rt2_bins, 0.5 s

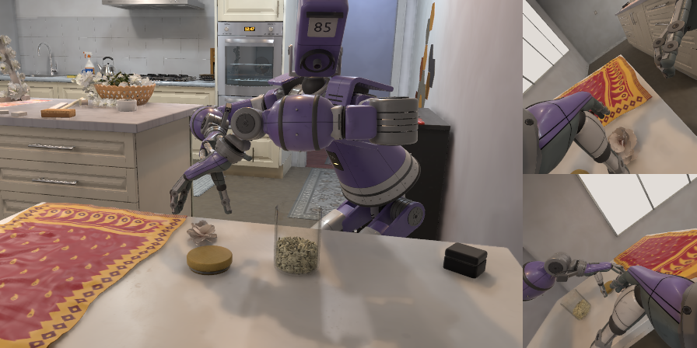R 439 113 145, -34 87 -36, 93 36 0, 96, tips 15 -10 124, 21 103 125, 4 104 125, -13 104 121. L 560 244 74, 1 0 -100, -87 48 -1, 96, tips 15 9 124, 21 -102 125, 4 -103 125, -13 -103 121. Camera 858 1168 405, -42 -87 -25, -90 43 2

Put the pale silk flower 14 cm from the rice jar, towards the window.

0 128 128 128 128 128 128 0 128 128 128 128 128 128 128 128 128 128 128 128 128 128 95 128 128 128 57 128 119 129 128 134 129 128 133 128 128 132 128
